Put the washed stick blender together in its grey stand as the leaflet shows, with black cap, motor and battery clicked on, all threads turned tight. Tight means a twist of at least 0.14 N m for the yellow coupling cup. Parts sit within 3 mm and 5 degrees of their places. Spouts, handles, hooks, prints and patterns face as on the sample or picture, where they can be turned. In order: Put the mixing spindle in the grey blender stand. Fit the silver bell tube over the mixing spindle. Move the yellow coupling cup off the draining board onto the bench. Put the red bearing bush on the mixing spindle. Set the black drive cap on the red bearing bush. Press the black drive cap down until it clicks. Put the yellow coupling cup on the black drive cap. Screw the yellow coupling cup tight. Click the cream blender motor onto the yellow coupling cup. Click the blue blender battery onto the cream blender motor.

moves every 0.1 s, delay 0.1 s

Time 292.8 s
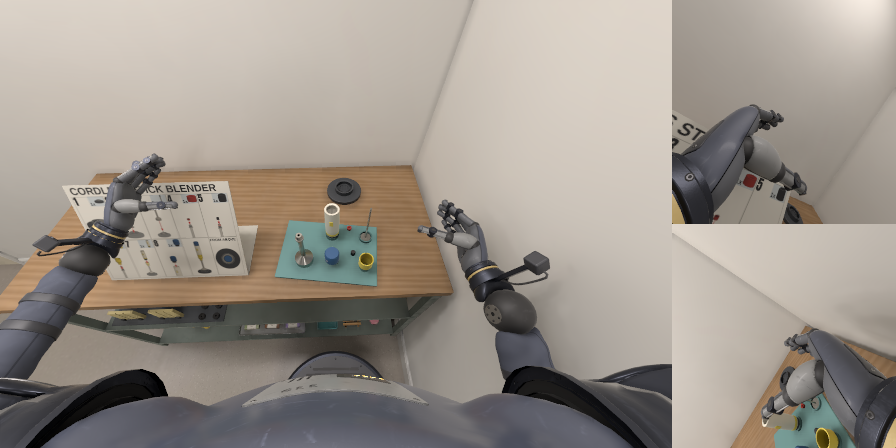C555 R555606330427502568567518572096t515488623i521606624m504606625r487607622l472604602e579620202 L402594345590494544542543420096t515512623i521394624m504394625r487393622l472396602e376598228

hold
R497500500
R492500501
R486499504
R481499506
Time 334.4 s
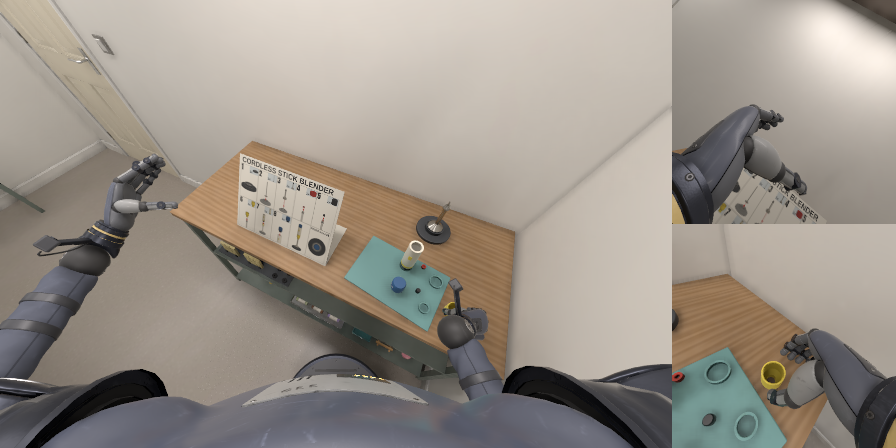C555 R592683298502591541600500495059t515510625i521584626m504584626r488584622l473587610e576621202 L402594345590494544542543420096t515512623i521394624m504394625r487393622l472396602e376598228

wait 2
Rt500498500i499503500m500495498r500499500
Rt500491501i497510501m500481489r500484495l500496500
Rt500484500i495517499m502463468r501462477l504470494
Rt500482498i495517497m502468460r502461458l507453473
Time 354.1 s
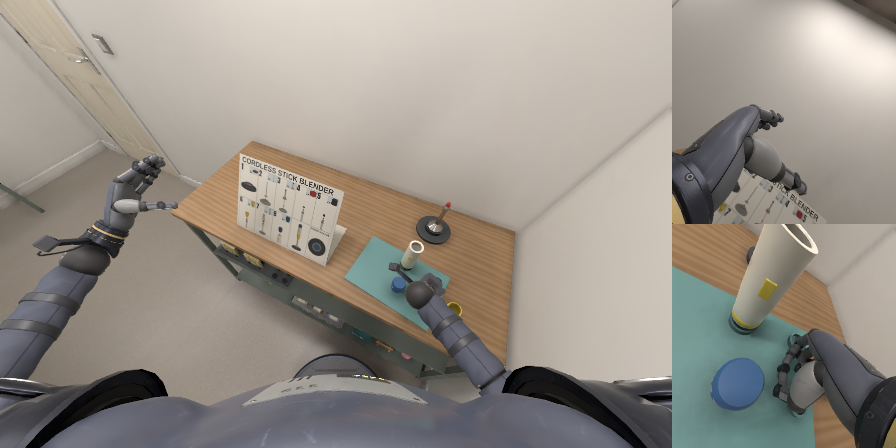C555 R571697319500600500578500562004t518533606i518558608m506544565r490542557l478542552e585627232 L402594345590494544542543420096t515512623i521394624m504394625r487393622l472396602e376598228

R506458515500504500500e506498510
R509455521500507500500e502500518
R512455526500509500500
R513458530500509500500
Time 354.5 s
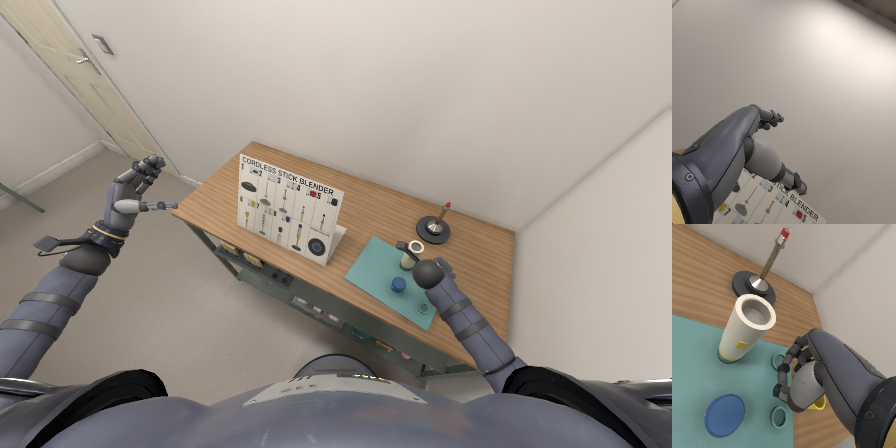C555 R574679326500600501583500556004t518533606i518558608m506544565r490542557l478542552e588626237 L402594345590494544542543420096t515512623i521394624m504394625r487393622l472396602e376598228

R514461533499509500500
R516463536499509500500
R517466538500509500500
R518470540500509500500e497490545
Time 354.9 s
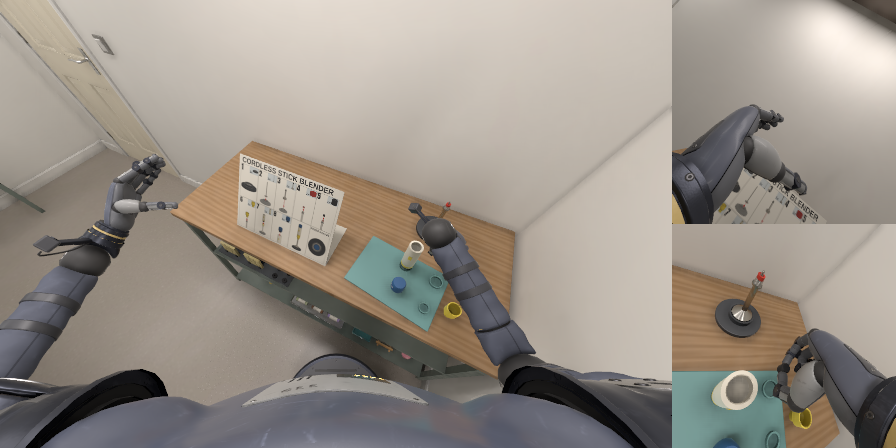C555 R581661341500600500590500544004t518533606i518558608m506544565r490542557l478542552e585626252 L402594345590494544542543420096t515512623i521394624m504394625r487393622l472396602e376598228

R519473542500509500500e497486547
R520476544500509499500e495483547
R520481546500509499500
R521486547501509500500
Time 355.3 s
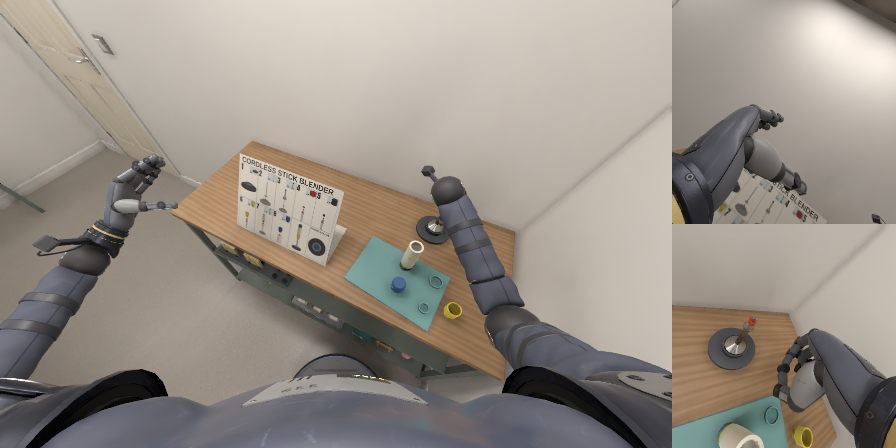C555 R590650360500600499595500531004t518533606i518558608m506544565r490542557l478542552e583620273 L402594345590494544542543420096t515512623i521394624m504394625r487393622l472396602e376598228

R521493546501508500500
R519501542501506500500
R515510532501504500500
R509516521
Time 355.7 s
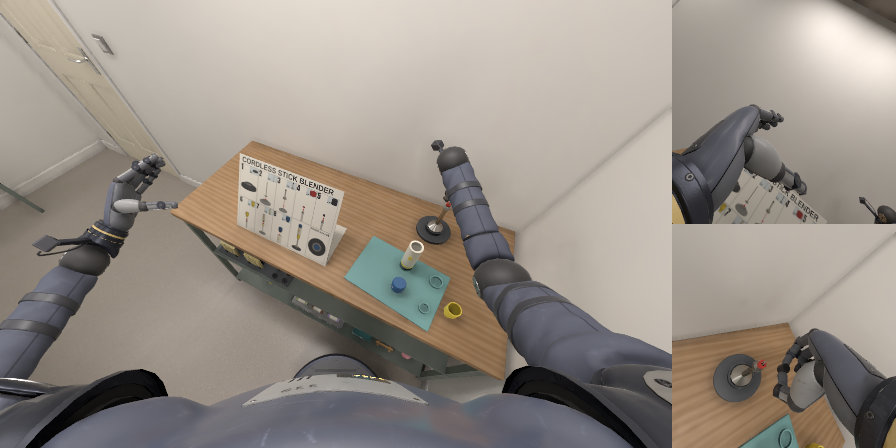C555 R598648379499600500598501520004t518533606i518558608m506544565r490542557l478542552e579609292 L402594345590494544542543420096t515512623i521394624m504394625r487393622l472396602e376598228

R505516509
R502513502501500499500
R500508499
hold
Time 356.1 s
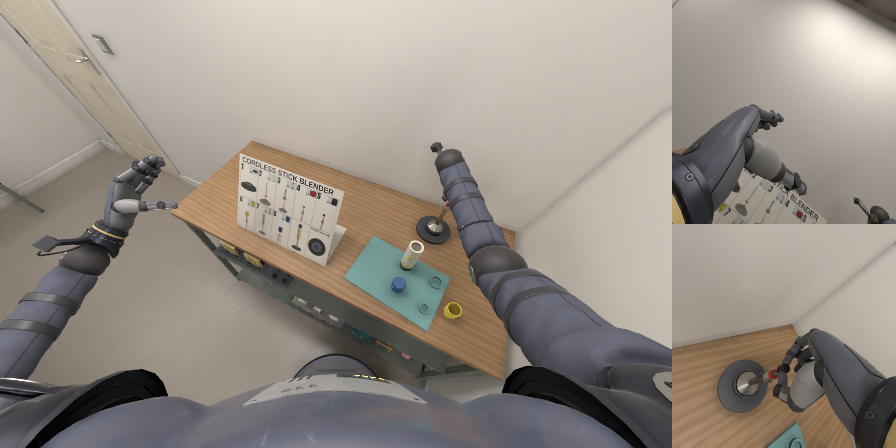C555 R600654383500600500598500519004t518533606i518558608m506544565r490542557l478542552e576604297 L402594345590494544542543420096t515512623i521394624m504394625r487393622l472396602e376598228

R500501500500500500500
hold
hold
hold
R499502499
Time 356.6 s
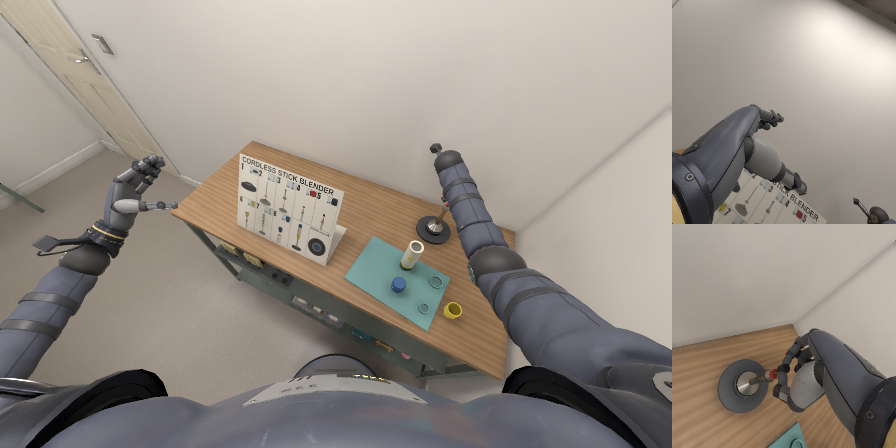C555 R600655383500600500598500519004t518533606i518558608m506544565r490542557l478542552e576605297 L402594345590494544542543420096t515512623i521394624m504394625r487393622l472396602e376598228

R499505499
R499507500
R499507500
R500506500
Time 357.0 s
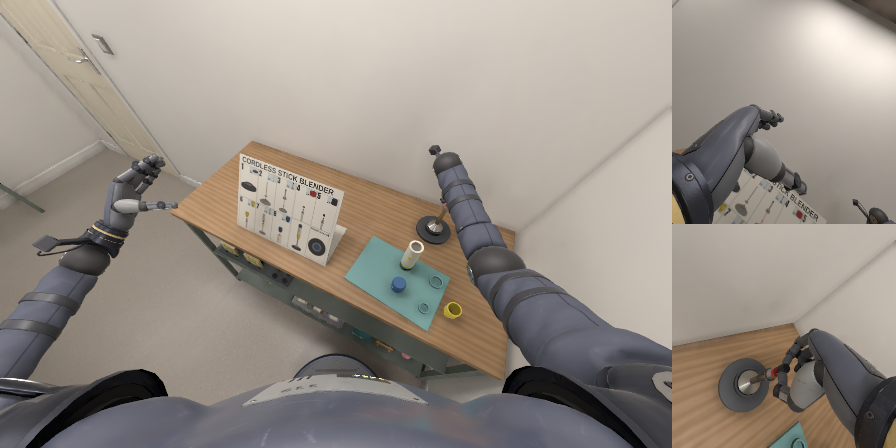C555 R600657383500600500598500519004t518533606i518558608m506544565r490542557l478542552e576605297 L402594345590494544542543420096t515512623i521394624m504394625r487393622l472396602e376598228

R500506500
R500503500
hold
hold
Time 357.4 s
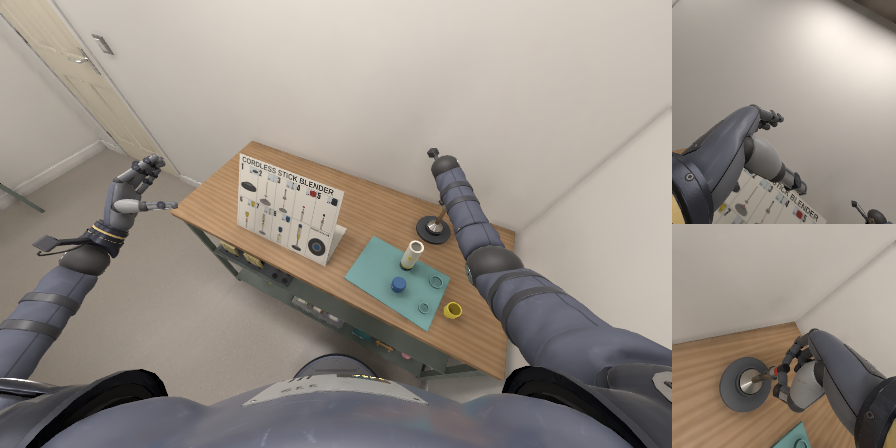C555 R599659383500600500598500519004t518533606i518558608m506544565r490542557l478542552e575605297 L402594345590494544542543420096t515512623i521394624m504394625r487393622l472396602e376598228

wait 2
Rt500501499i501497499
Rt501500500i500499500
Rt500498500i500501500
Rt500497500i500503499
Rt499496500i499504499
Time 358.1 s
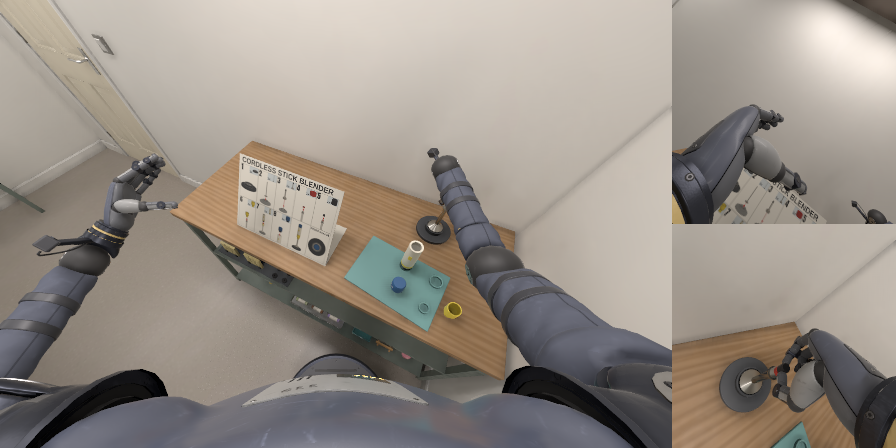C555 R600659383500600500598500519005t518532607i518559609m506544565r490542557l478542552e575605297 L402594345590494544542543420096t515512623i521394624m504394625r487393622l472396602e376598228

hold
Rt499500500i500503500m500499504r500500502l500499501
Rt500501500m500500506r500500504l501497503
R500497500m500500506r500499503l501498504
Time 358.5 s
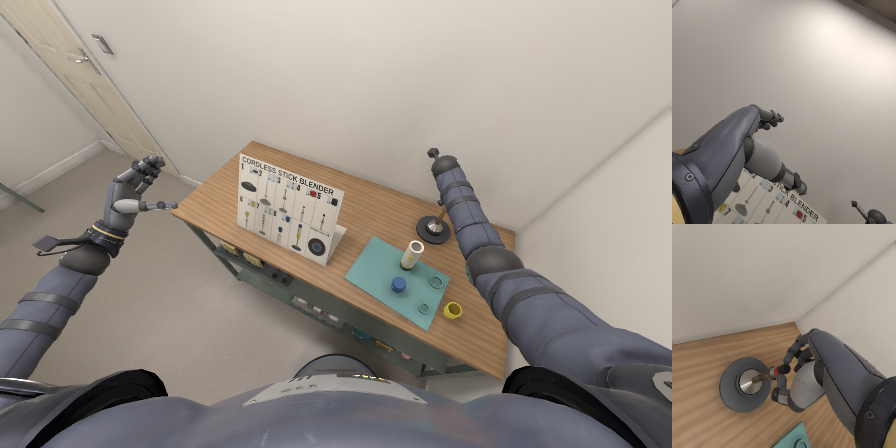C555 R600659383500600500598500519010t517528607i518564608m506544566r490542558l478541552e575605297 L402594345590494544542543420096t515512623i521394624m504394625r487393622l472396602e376598228

R500493500m500500505r500497504l500499502
R500490499500500499500r500498504l500500502
R499491499501500497500m500500502
R498491499503500493500l500500502
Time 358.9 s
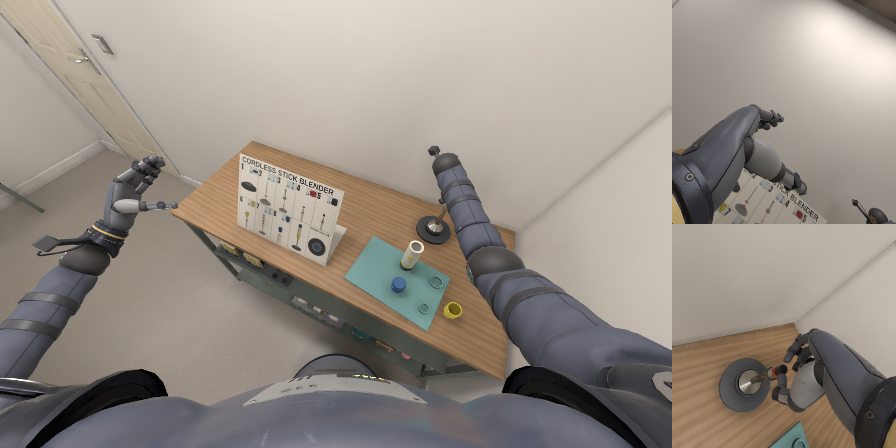C555 R599656383500600500598500519010t517529607i518565608m506543573r490539563l478539556e575605297 L402594345590494544542543420096t515512623i521394624m504394625r487393622l472396602e376598228

R497490500506500490500m500500501r500501501
R497490500507500488500r500501501l500500502
R497490499507500487500r500501501
R496490499506500488500l501500502
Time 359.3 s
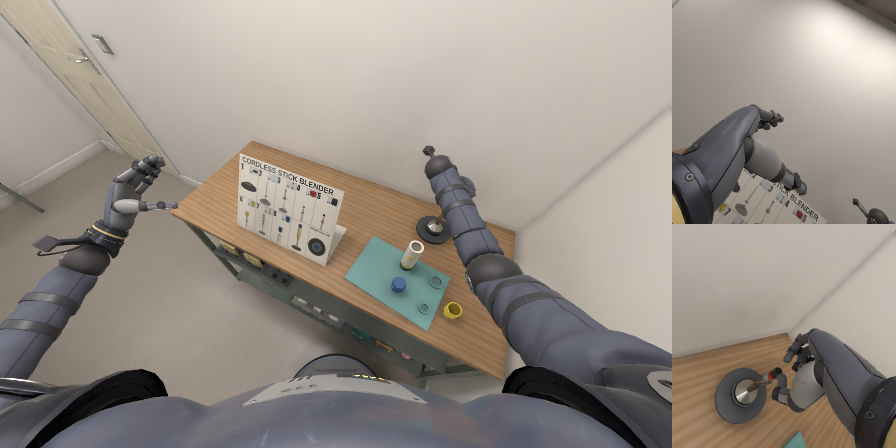C555 R599652383514599508597485518010t517529607i518565608m506543574r490540565l478539558e575608294 L402594345590494544542543420096t515512623i521394624m504394625r487393622l472396602e376598228

R497493499504500491500
R498496500502500495500
R499501500
R500503500
